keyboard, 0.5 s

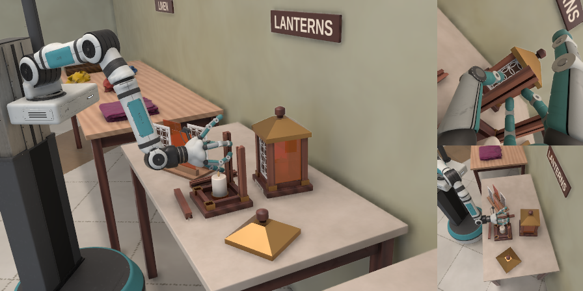R -14 555 1427, 92 4 38, 38 2 -93, 45, tips 0 -31 146, 102 -33 138, 19 23 146, -18 23 146, -100 -32 139. Base. Camera 730, -3 36 93, 100 7 0

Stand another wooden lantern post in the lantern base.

> r19 w1 z8 index 6 -2 -5 little -6 -3 -5
